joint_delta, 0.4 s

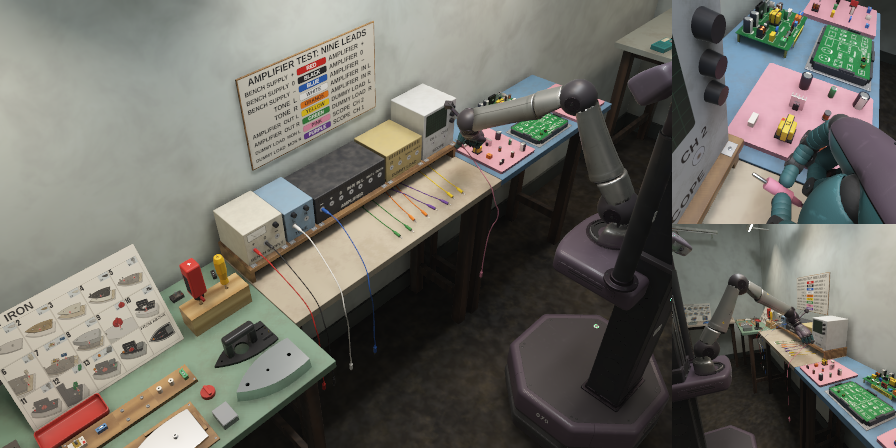R joints -9 32 5 87 -49 58 136, 641 6 905, 41 6 -91, 1 -100 -7, 0, tips 18 35 107, 19 55 108, 6 44 66, -10 42 59, -21 41 54. Torso joints 547. Base. Camera -476 1452 2113, 60 -46 -65, -65 -76 -6

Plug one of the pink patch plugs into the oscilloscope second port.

R517557517393545578402500t500503499i500497498m500500500r500500500l500500500
